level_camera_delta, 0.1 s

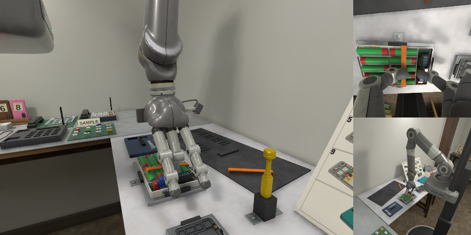R -26 227 415, 4 100 -8, 37 -9 -93, 19, tips 0 -21 159, 30 125 157, 0 21 160, -30 124 157. Camera 270, -1 24 97, 100 3 0

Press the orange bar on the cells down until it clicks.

R498498504498500499521t500479510i500500500m500500500r500500500
